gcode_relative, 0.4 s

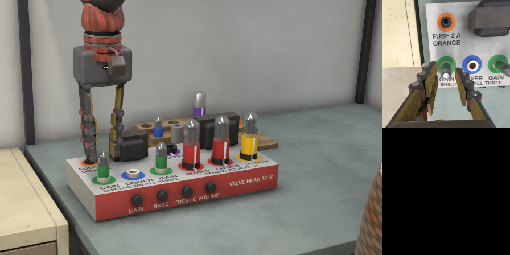R 584 343 119, 1 0 -100, -1 -100 0, 31. Base. Camera -405 690 505, 84 -44 -32, -46 -89 3

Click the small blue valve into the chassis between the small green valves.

G91 G1 X43.8 Y-38.5 Z27.5 A0.0 B-0.1 C0.0 S33.7
